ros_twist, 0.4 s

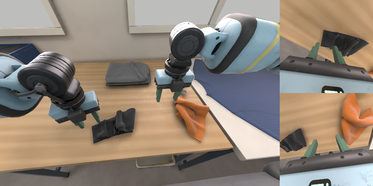R 460 -141 930, 0 0 -100, 0 -100 0, 60. L 406 159 893, 1 1 -100, 33 -95 -1, 45. Base. Head -6 46. Camera 224 -8 1213, 70 -7 -72, -10 -99 0

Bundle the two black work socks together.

right_twist: {linear: {x: 0.000, y: -0.091, z: 0.022}, angular: {x: 0.02, y: 0.00, z: -0.02}}
right_gripper: {position: 0.060}
left_twist: {linear: {x: 0.027, y: -0.102, z: 0.000}, angular: {x: 0.09, y: 0.02, z: -0.27}}
left_gripper: {position: 0.045}
cmd_vel: {linear: {x: 0.000, y: 0.000}, angular: {z: 0.000}}
head: {pan: 0.00, tilt: 0.00}
